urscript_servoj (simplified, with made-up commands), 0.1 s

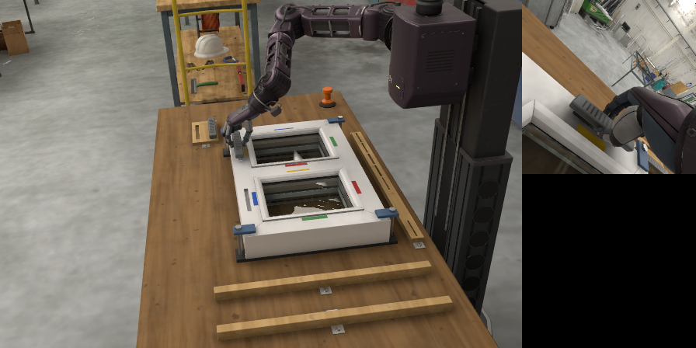R joints 90 35 -112 111 34 -68 95, 536 -83 941, 12 -3 -99, 99 0 12, 18, tips 13 25 104, 20 56 105, 6 56 105, -9 36 47, -18 35 43. Torso joints 704. Base. Camera 595 1303 1675, -7 -85 -52, -99 12 -5
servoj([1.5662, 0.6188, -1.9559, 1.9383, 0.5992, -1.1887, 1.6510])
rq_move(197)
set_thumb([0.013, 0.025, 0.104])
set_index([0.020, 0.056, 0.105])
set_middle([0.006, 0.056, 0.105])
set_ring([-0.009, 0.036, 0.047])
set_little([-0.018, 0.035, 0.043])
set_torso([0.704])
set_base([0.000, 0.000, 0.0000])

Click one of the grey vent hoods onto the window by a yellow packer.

servoj([1.5493, 0.6108, -1.9616, 1.9446, 0.5817, -1.2121, 1.6687])
rq_move(244)
set_thumb([0.016, 0.049, 0.094])
set_index([0.018, 0.043, 0.101])
set_middle([0.005, 0.043, 0.100])
set_ring([-0.009, 0.036, 0.046])
set_base([0.000, 0.000, -0.0001])
